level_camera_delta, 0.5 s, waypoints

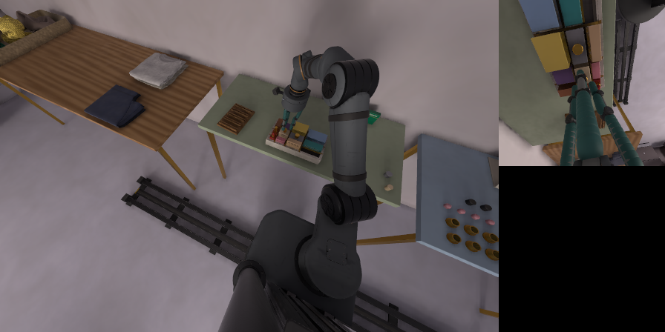R 185 634 553, 1 100 2, 11 2 -99, 29. Base. Camera 752, 0 89 46, 100 0 0

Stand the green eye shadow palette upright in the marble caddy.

R610480535521514492560 B500500500
